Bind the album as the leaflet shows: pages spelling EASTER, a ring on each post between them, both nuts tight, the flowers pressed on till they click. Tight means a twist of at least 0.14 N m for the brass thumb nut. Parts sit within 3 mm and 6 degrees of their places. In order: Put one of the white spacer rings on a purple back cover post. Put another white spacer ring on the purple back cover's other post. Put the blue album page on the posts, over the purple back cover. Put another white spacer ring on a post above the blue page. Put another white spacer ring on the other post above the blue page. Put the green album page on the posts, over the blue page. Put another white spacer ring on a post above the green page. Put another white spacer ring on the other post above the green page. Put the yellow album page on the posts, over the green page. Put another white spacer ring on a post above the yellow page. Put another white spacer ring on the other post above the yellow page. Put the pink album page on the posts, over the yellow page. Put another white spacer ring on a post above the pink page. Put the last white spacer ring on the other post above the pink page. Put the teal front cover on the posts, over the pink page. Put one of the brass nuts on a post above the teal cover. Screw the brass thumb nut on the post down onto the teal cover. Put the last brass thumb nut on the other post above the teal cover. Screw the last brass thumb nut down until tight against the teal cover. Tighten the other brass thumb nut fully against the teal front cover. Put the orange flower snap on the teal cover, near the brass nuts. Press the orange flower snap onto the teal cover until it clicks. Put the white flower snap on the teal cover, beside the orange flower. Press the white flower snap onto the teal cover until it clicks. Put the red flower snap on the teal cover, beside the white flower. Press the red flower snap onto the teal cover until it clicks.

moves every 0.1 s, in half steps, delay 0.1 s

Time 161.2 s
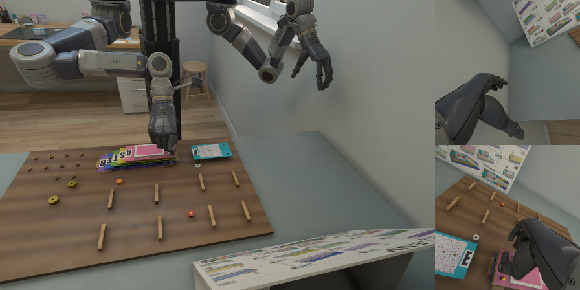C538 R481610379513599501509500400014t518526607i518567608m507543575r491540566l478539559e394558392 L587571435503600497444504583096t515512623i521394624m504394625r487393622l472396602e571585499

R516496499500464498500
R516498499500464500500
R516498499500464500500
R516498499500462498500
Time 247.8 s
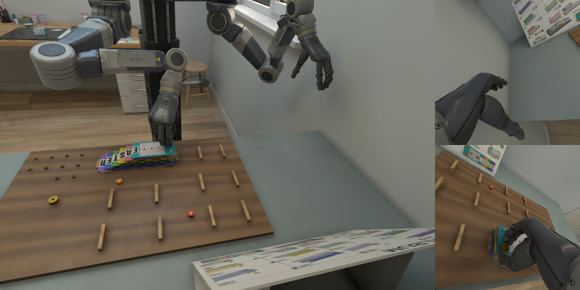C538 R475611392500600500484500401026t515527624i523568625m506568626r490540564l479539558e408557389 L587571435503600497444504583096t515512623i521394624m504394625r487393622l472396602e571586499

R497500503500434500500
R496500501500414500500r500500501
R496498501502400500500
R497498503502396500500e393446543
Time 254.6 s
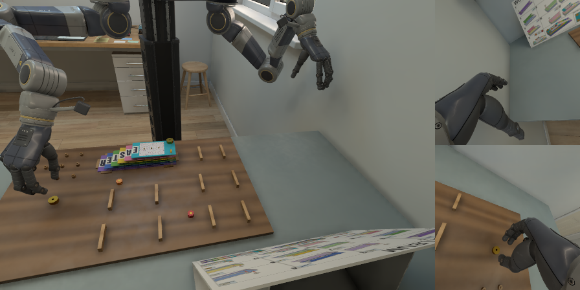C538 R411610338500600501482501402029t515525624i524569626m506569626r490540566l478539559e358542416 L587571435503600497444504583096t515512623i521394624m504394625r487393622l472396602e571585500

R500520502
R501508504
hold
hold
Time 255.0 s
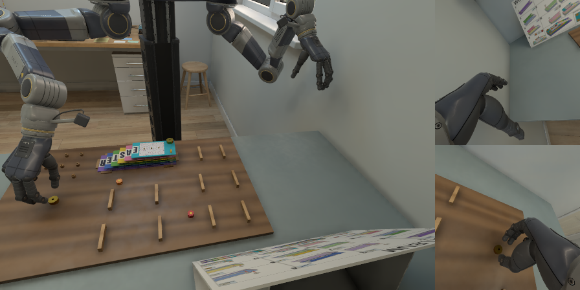C538 R410615337500600500482500402029t515525624i524569626m506569626r490540566l478539559e358545416 L587571435503600497444504583096t515512623i521394624m504394625r487393622l472396602e571585500

hold
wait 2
R504514501500498500500
R506526501
R504528501
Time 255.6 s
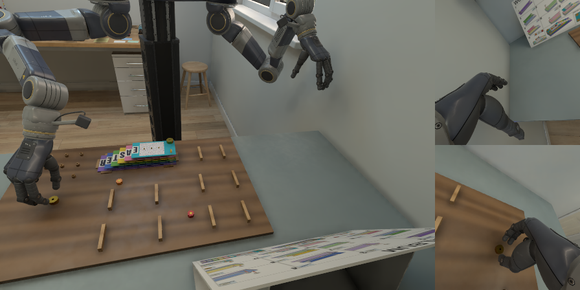C538 R411618337500600500483500401029t515525624i524569626m506569626r490540566l478539559e358546416 L587571435503600497444504583096t515512623i521394624m504394625r487393622l472396602e571585500

R500522502
R501514504
R500506502
hold
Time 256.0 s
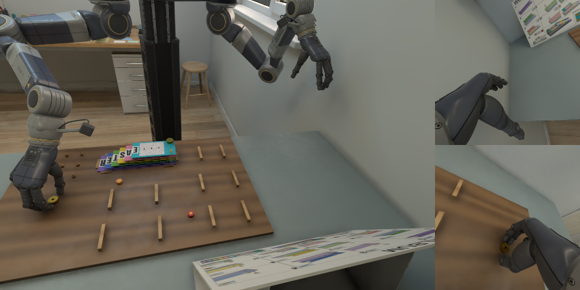C538 R411622337500600500483500401029t515525624i524569626m506569626r490540566l478539559e359550416 L587571435503600497444504583096t515512623i521394624m504394625r487393622l472396602e571585500

hold
R498498502t500504500i500495500m500495500
Rt500505500i500494500m500494500
Ri500494500m500494500
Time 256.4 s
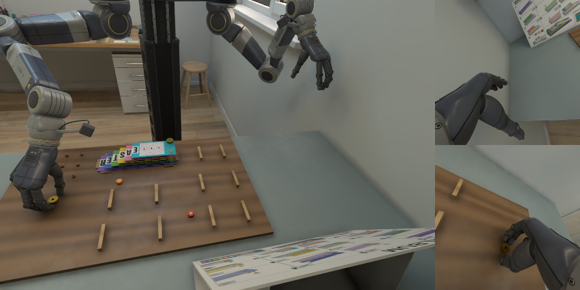C538 R411622337500600500483500401025t515527624i524567626m506567626r490540566l478539559e359550416 L587571435503600497444504583096t515512623i521394624m504394625r487393622l472396602e571585500

Rt500504500i500494499m500494499
Rt500504500i500494499m500494499
Rt500501500i500494500m500494500
Rt500503499i500499500m500499500
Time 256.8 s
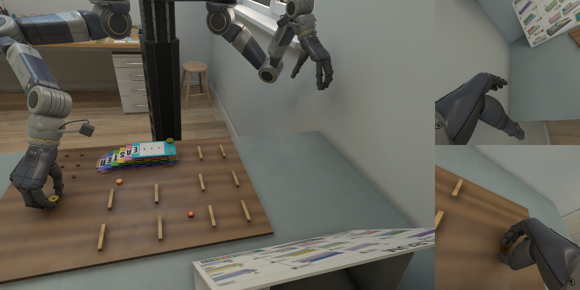C538 R411622337500600500483500401016t515530625i524560625m506560625r490540566l478539559e359550416 L587571435503600497444504583096t515512623i521394624m504394625r487393622l472396602e571585500

Rt501508498i499499499m500498499r500501498l501501498
Rm500499498r500500497
Rt501509498i499496499m500496498l501500497
Rm500495498r500500497l500500498
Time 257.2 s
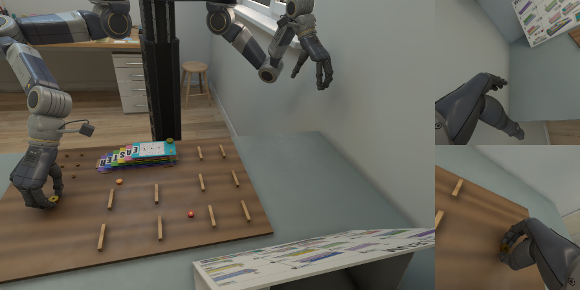C538 R411622337500600500483500401015t515531624i524561625m506561625r490540563l479540557e359550416 L587571435503600497444504583096t515512623i521394624m504394625r487393622l472396602e571585500

Rr500500497l500500498
Rr500500497l500500498
hold
Rr500501498l500501498
R500494502
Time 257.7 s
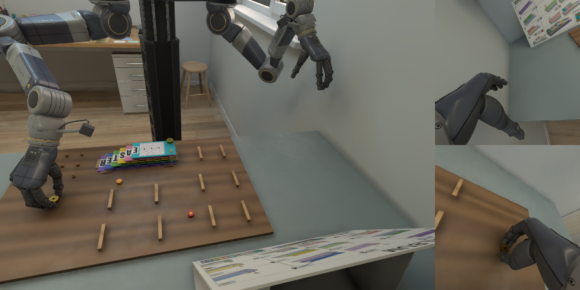C538 R411622337500600500483500401014t515531624i524560626m506560625r490540560l479540555e359550416 L587571435503600497444504583096t515512623i521394624m504394625r487393622l472396602e571585500

R500486502e500486498
R500472502r499501498l500501498e501478496
R500454502e500472498
R508438509500498500500e498468500
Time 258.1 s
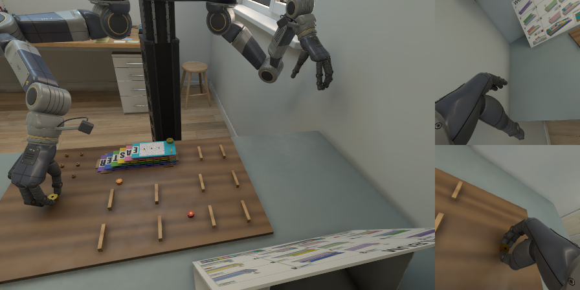C538 R411619337500600500483500401014t515531624i524560626m506560625r490541559l479541553e359547416 L587571435503600497444504583096t515512623i521394624m504394625r487393622l472396602e571585500

R522426518500494500500e498460502 Le500500500
R545438531500488500500e505466495
R567464545500484500500e512478487
R579486555500480500500e515492483
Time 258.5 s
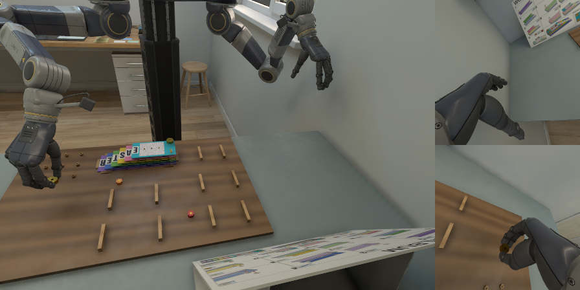C538 R416606341500600500488500401014t515531624i524560626m506560625r490542557l478541552e358540416 L587571435503600497444504583096t515512623i521394624m504394625r487393622l472396602e571585500

R583494556500480500500e518500478
R583498556500480500500e523502473
R581500556500478500500e528502469
R581498554500480500500e530504467
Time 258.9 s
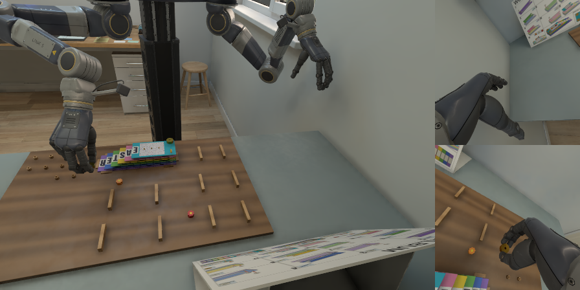C538 R434604352500600500503500400014t515531624i524560626m506560625r490542557l478541552e362539411 L587571435503600497444504583096t515512623i521394624m504394625r487393622l472396602e571586499

R581500556502480498500e541502463
R581500556502480500500
R581498556500478500500
R581500556500478500500e557508461
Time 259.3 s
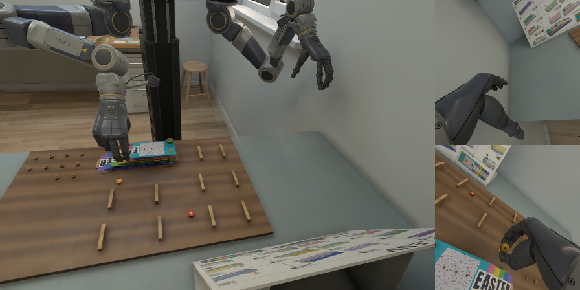C538 R452604364500600500518500402014t515531624i524560626m506560625r490542557l478541552e370539404 L587570435503600497444504583096t515512623i521394624m504394625r487393622l472396602e570585500

R581498554500480500500e565506460
R574498552500482500500e564504464
R562498542500484498500e551500473
R544500532500488498500e539508481
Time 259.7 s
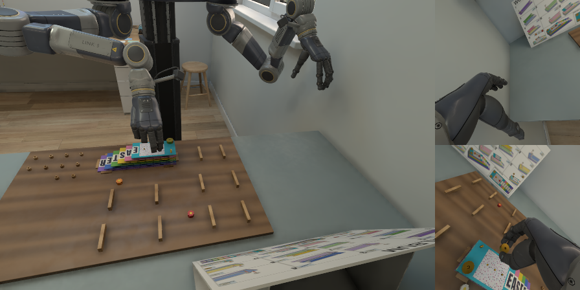C538 R470604376499600500533500406014t515531624i524560626m506560625r490542557l478541552e383540395 L587571435503600497444504583096t515512623i521394624m504394625r487393622l472396602e571585500

R527500521e526508488
R513500512502498500500
hold
hold
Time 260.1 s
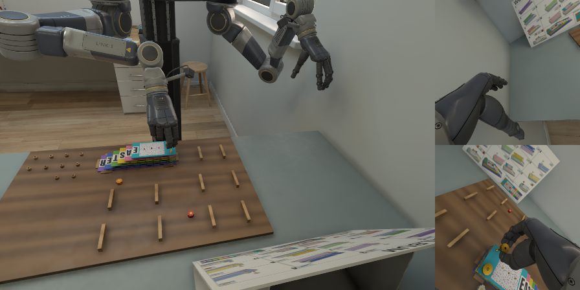C538 R477604380500600500539500408014t515531624i524560626m506560625r490542557l478541552e389541392 L587571435503600497444504583096t515512623i521394624m504394625r487393622l472396602e571585500

hold
R498498502
hold
Rt499507498r500501500
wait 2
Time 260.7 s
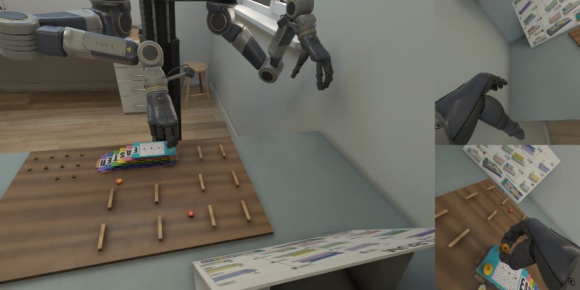C538 R477604381500600500539500408014t515531624i524560626m506560625r490542557l478541552e389541392 L587571435503600497444504583096t515512623i521394624m504394625r487393622l472396602e571585500

R500510500
R502520500
R500520500
R500512500498500500500
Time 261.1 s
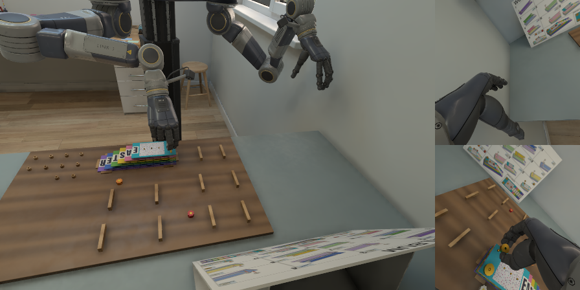C538 R478606380500600501539500408014t514531624i524560626m506560625r490542557l478541552e390543392 L587571435503600497444504583096t515512623i521394624m504394625r487393622l472396602e571585500

R498506500t501508499
R498504500
R498504502
hold
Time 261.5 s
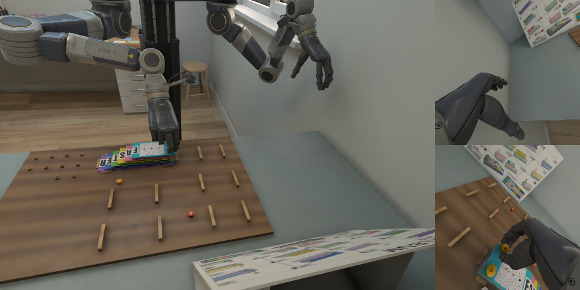C538 R478608380500600500539500408014t514531625i524560626m506560625r490542557l478541552e390544392 L587571435503600497444504583096t515512623i521394624m504394625r487393622l472396602e571585500

R498502502
R498504502
R498504502
R498502500
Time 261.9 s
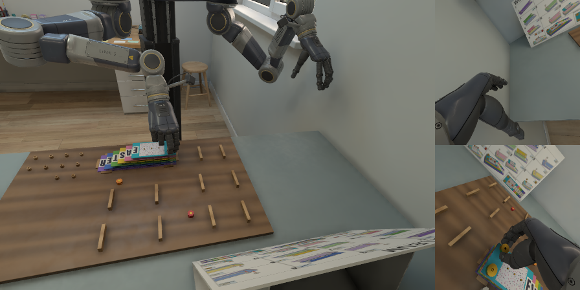C538 R478609380500600500539500408014t514531625i524560626m506560625r490542557l478541552e390545392 L587571435503600497444504583096t515512623i521394624m504394625r487393622l472396602e571585500

R498504500
Rt502508498m500496499
R500502500
hold
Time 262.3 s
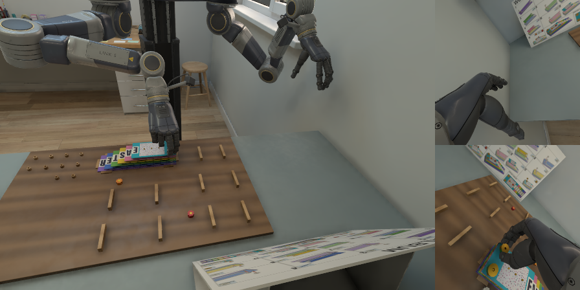C538 R478610380500600500539500408014t515531625i524560626m507560626r490542557l478541552e390546392 L587571435503600497444504583096t515512623i521394624m504394625r487393622l472396602e571585500

hold
R497498505500506500500t501510497i499495498
R497498505500512500500t502515495i499493497m499493497e513498495
R497498505500524500500i499492497r500501499
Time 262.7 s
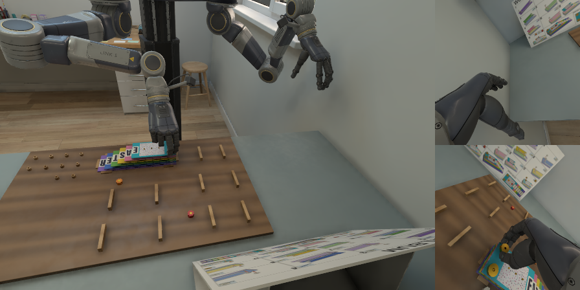C538 R478610380500600500536500407014t515531625i524560626m507560626r490542557l478541552e391546392 L587571435503600497444504583096t515512623i521394624m504394625r487393622l472396602e571585500

R499498504500536500500
R498498502500548500500l500500499e550512485
R500498502500558500500
R500498502500554500500
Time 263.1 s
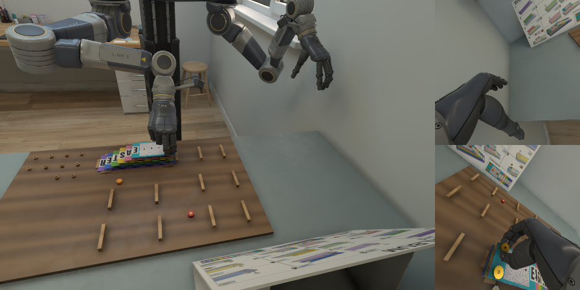C538 R477610381500600500500500400013t515532624i525560625m506560626r490543556l478542551e402549389 L587571435503600497444504583096t515512623i521394624m504394625r487393622l472396602e571585500

R500498502500542500500t501510497i498494498m500495498
R498498502498524500500t500503499i499498499m500498499
Rt500499500i500501500m500501500
R498498502500492500500t500498500i500502500m500502500
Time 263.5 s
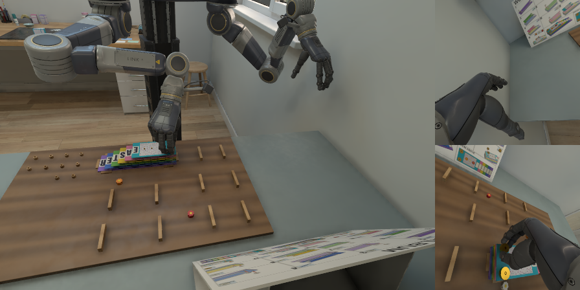C538 R478610381500600499480499402015t515531624i524561625m506561626r490543556l478541551e408552388 L587571435503600497444504583096t515512623i521394624m504394625r487393622l472396602e571585500

R498498502500482500500t500497500i500503500m500503500e486488501
R498498500500466500500t500496500i500504500m500504500
R496498501500446500500i500505500m500506499r500498503l501498502
R496500501502426500500r500499503l501498505e422474519
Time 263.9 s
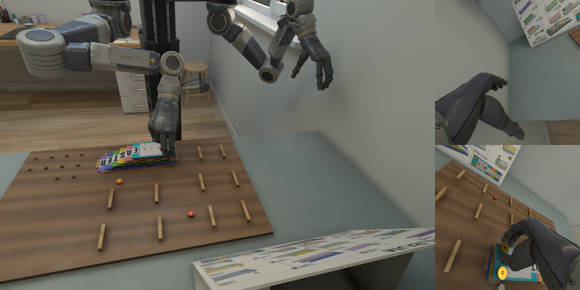C538 R478610381500600500500500400022t515528624i524565625m506564626r490543556l478541551e404550388 L587571435503600497444504583096t515512623i521394624m504394625r487393622l472396602e571585500

R496500501502410500500i499501500r500498506l500499504
R496498501500404500500m501500500l500499503e411466533
R497498503500406498500l500500502
R498498500500418498500m500499500r500500502e458444525
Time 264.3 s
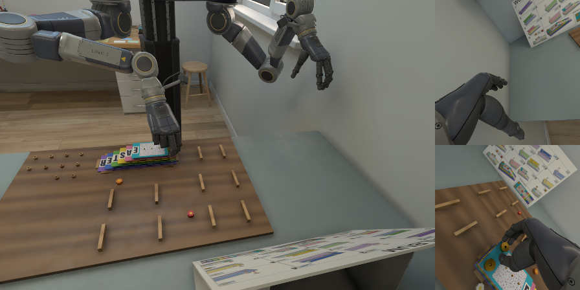C538 R477610381499600500562501421026t515527624i524567626m506568625r490541562l478539556e386543394 L587571435503600497444504583096t515512623i521394624m504394625r487393622l472396602e571585500

R498498498500434498500r500500502l501500502e481438514
R500498498502442498500r500500502
R498498498502444500500r500500502l500500502
R498498498500446500500l500500502e487528505
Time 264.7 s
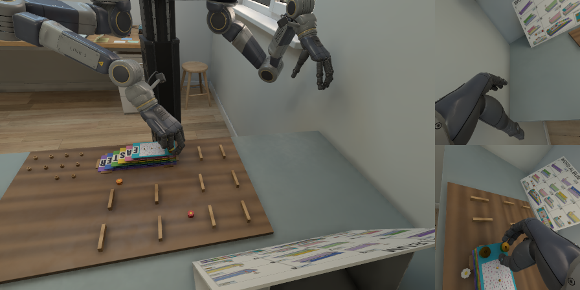C538 R477610381499600500592501461026t515527624i523567626m506567625r490541565l479539558e380532398 L587571435503600497444504583096t515512623i521394624m504394625r487393622l472396602e570585500

R500498500500446498500e484582503
R500498502500442498500e487608505
R498498500500430500500e512600498
R496502501500416500500
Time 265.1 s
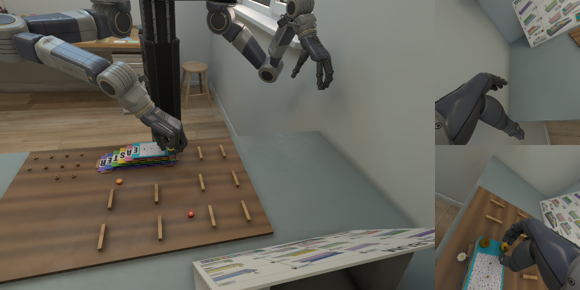C538 R477610380500600500600500503026t515527624i523567626m506567625r490541566l478539560e377545399 L587570435503600497444504583096t515512623i521394624m504394625r487393622l472396602e571585500

R500500502500418500500
R502498502500430500500t500501500i500498500m500499500
R500498502500456500500t500505500i500495500m500495500e539500481
R498498502498482500500i500495500
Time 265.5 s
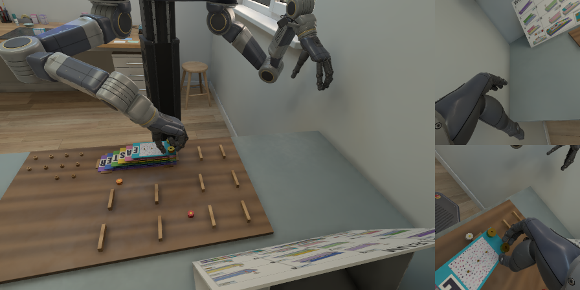C538 R477610380500600501582499557023t515528624i523565626m506566625r490541566l478539560e388556394 L587571435503600497444504583096t515512623i521394624m504394625r487393622l472396602e571585500

Rt500504500i500494500m500495500
R498500500t500504500i500494500m501500500
R498500500500520500500t500504500i500499500m500501500
R498500500500544500500t501503499i500497499m500497499
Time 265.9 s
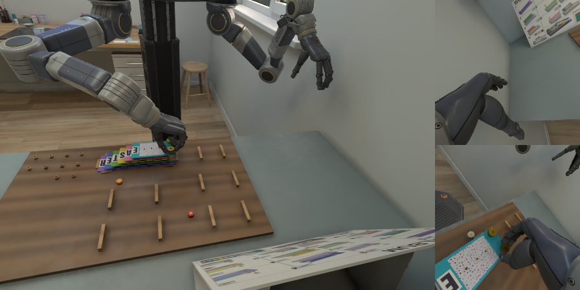C538 R477610380500600500584500554016t514532625i524561626m507564626r490541566l478539560e387556394 L587571435503600497444504583096t515512623i521394624m504394625r487393622l472396602e571585500

R498500500500568500500t501507498i499496498m500494498r500500498l501500498e455484520
R498500500500586500500t502508497i499494498r500500497e451460521
R498500502500584500500t502509497i499494498m500494498l501500497e462438514
R497500503498572498500t502510497i498493498r500500497l501500497
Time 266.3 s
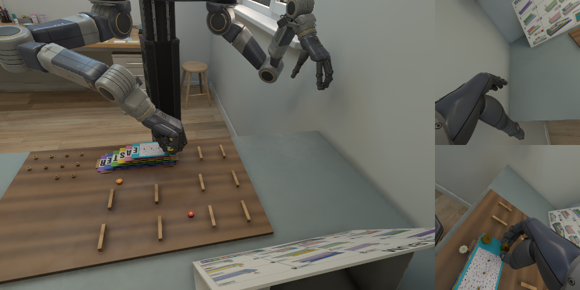C538 R477610380499600500600501507014t514533624i524561626m507563625r490541564l479539558e379551398 L587571435503600497444504583096t515512623i521394624m504394625r487393622l472396602e571585500

R498500502498562500500t502511496m499493497r500500497e502430498
R498498502500558500500t502512496i498492497l500500498e513434495
R497500503500558500500r500500497l500500498
R497500503500558500500t502510497i499493498m500494498l500500498
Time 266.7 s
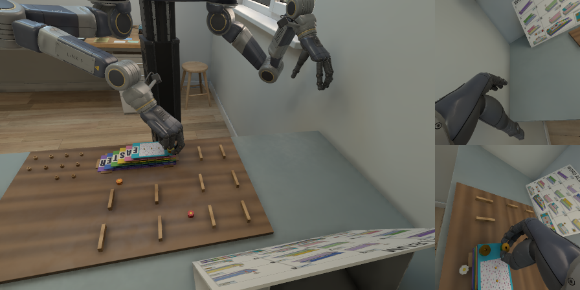C538 R477611381500600500592500461013t515534623i524561625m506562625r490540561l479539555e378537398 L587571435503600497444504583096t515512623i521394624m504394625r487393622l472396602e571585500

R498498502500558500500t502511497i498492498m500493498r500501497l500501498
R498498500500570500500l500501498
R498500500500586500500t502510497r500501498
R500500500498596500500t501509497i499492497m500494497l500501499
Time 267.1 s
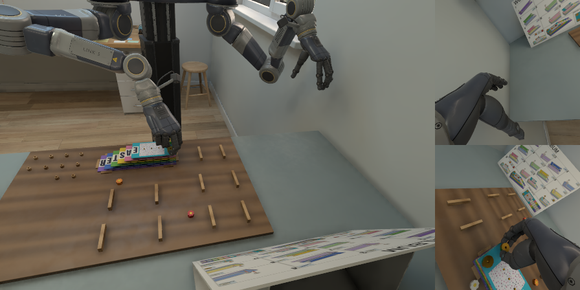C538 R477610381500600501562500422013t515534624i524561626m506562625r490541558l479540552e382540396 L587571435503600497444504583096t515512623i521394624m504394625r487393622l472396602e571586499

R500498502498600500500t501511497i499491497r499501499e601534464
R498498502500594500500l500501499
R498498502500576500500t501513496i498493498r500501499l500501499
R498500502500550502500t501507498i499497499m500497499e560516491
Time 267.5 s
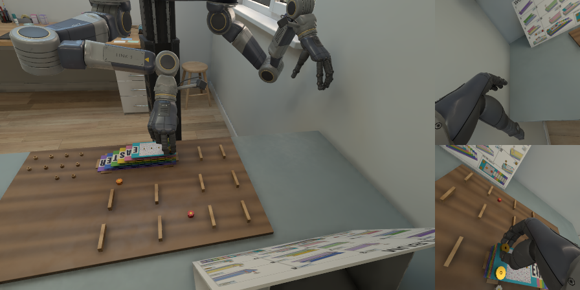C538 R478610381501600500497500400013t515533624i524560625m506561625r490542556l478541551e400548389 L587571435503600497444504583096t515512623i521394624m504394625r487393622l472396602e571585500

R498500500500524502500t501500500i500501500m500500501r500499500l500499501
Rt500498500i500501500m500501500r500499501l500499501
R497498503t500497500i500503500m500503500
Rt500496500i500504500m500504500
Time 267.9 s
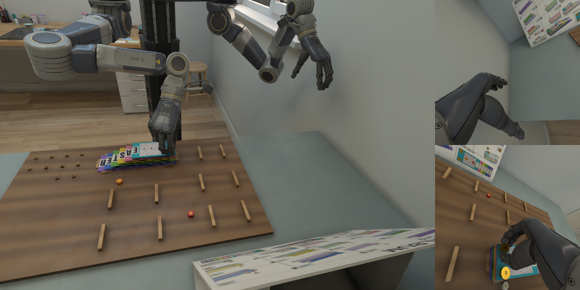C538 R478610381500600500480500402017t515531624i525562626m506563625r490541557l478541552e408550388 L587571435503600497444504583096t515512623i521394624m504394625r487393622l472396602e571585500

Rm500504500
Rm500502500
Ri500503500r500500502l501500502
R498500500500496500500r500498503
R498500500500490500500t500499500i499502500r500499505l501499505
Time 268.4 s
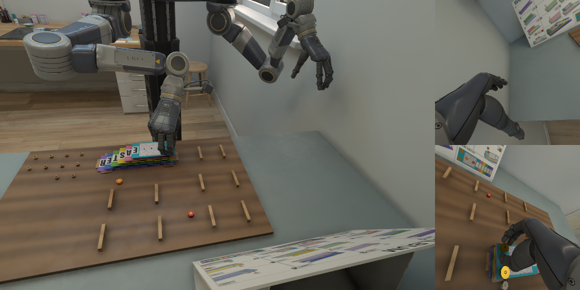C538 R478610381500600500480500402024t515528624i525566626m506567625r490541557l478541552e408550388 L587571435503600497444504583096t515512623i521394624m504394625r487393622l472396602e571585500

R498498500500474500500i499500500
R498498500500456500500r500499503l500499502
R496498501500436500500r500500502l500500502e435478514
R496500501500416500500m500501500r500500502e413468523
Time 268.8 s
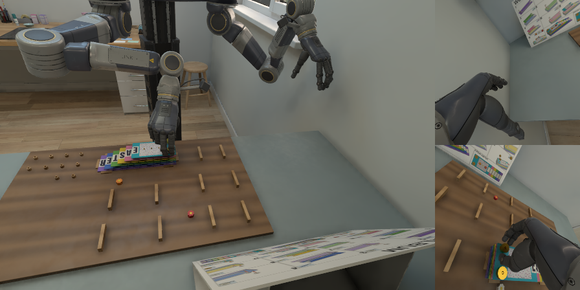C538 R478610381500600500500500400025t515527624i524567626m506567625r490540562l479540557e402549389 L587571435503600497444504583096t515512623i521394624m504394625r487393622l472396602e571585500

R496500501500406498500r500500502
R497498503502404498500r500500502l500500502e417462534 Le500500500
R498498502502412500500
R498498500500428498500e471438518
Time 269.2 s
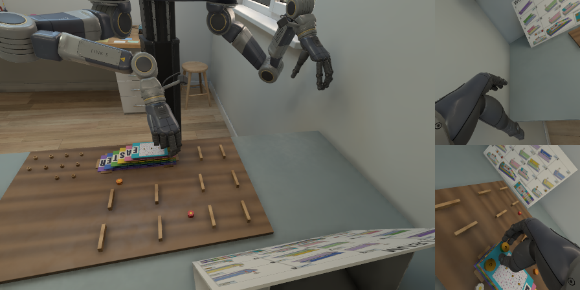C538 R477611381499600500562501422026t515527624i524567626m506568625r490540565l478540558e384541395 L587571435503600497444504583096t515512623i521394624m504394625r487393622l472396602e571585500

R500498500500440498500
R500498498500444498500
R500498498502446498500
R497498497500448498500e486550503
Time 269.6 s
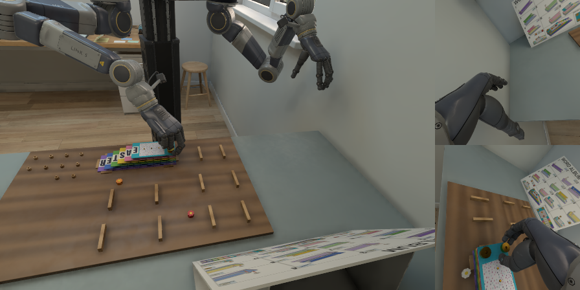C538 R477611381499600500592501461026t515527624i524567626m506568625r490540566l478540559e380531398 L587571435503600497444504583096t515512623i521394624m504394625r487393622l472396602e570585500

R498498500500446500500e482592502
R498498502500440500500e495614503
R498498500500426500500
R498500500500414500500
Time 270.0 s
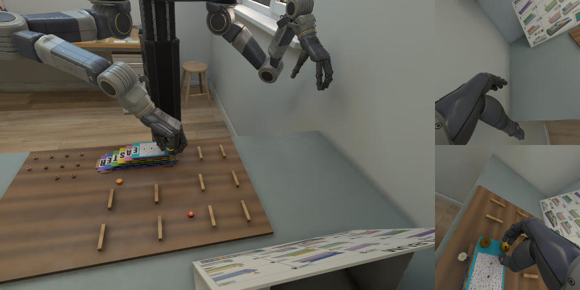C538 R477610380500600500600500502026t515527624i524567626m506568625r490540566l478540559e378547398 L587571435503600497444504583096t515512623i521394624m504394625r487393622l472396602e571586500

R502500502500420500500
R502498502500438500500t500503500i500495500m500496500
R498498502500464500500t500504500i500494500m500495500
Rt500504500i500494500m500495500
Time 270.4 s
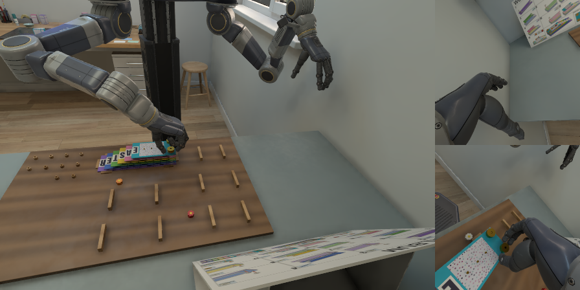C538 R477610380500600500584500555025t515527624i524566626m506567625r490540566l478540559e387556394 L587571435503600497444504583096t515512623i521394624m504394625r487393622l472396602e571585500

R498500500498498500500t500504500i500494500m500495500
R498500500498504500500i500499500m500499500
R498502500500526500500t500504500i500500499e483490506
R498502500500552500500t501504499i499495499m500497499
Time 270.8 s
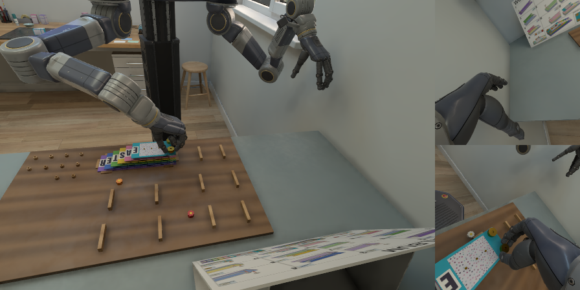C538 R477610380500600500581500559016t515531624i524561626m506563626r490540566l478540559e388556394 L587571435503600497444504583096t515512623i521394624m504394625r487393622l472396602e571585500

R496500501498576500500t501509498i499492498m500494498r500501498l501500498
R498498502498588500500r500500497e449456521
R498498502500580500500t502509497i498491497m500493497l501500497e470436511
R498500500500566500500t502511496r500500497
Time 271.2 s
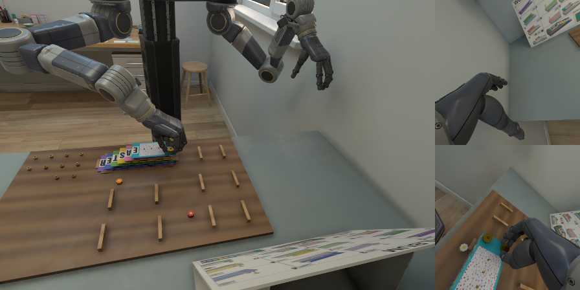C538 R477610380499600499599501511014t514533624i525561626m506562626r490540564l479540558e379550398 L587571435503600497444504583096t515512623i521394624m504394625r487393622l472396602e571585500

R498500500500560500500t503512496i498491497m500493497r500500497l500500498e505428497
R497498503500558498500r500500497l500500498
R497498503498556500500r500500497l500500498
R497500503500558500500l500501498
